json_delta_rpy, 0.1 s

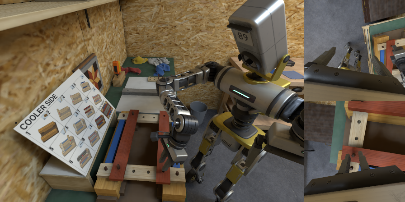R 524 9 184, 33 -9 -94, -25 -97 0, 26. L 388 264 389, 0 0 -100, 46 -89 0, 110. Base. Camera 729 268 737, -41 -69 -60, -85 52 -1

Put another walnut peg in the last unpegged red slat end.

{"right": {"position": {"x": -9.8, "y": -19.0, "z": 5.2}, "rotation": {"roll": 0.4, "pitch": 0.5, "yaw": -1.5}}}
